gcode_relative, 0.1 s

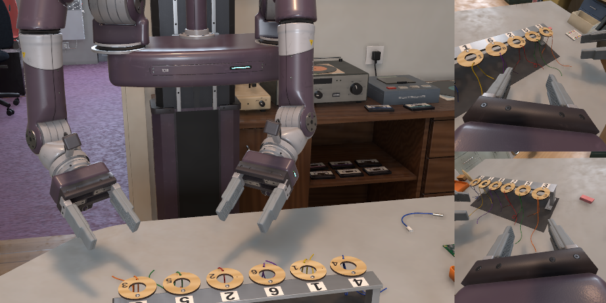R 516 -216 878, 72 47 -52, 54 -84 -2, 70. L 516 2 882, 63 -58 -52, -68 -73 -1, 70. Base. Camera 1310 -164 1303, -92 16 -35, 17 98 0

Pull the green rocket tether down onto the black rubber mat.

T1 G91 G1 X-2.2 Y-2.8 Z0.5 A-0.3 B-0.4 C-0.1 S75.6
T2 G91 G1 X-0.8 Y5.0 Z-0.6 A-0.3 B-0.5 C-0.6 S70.3
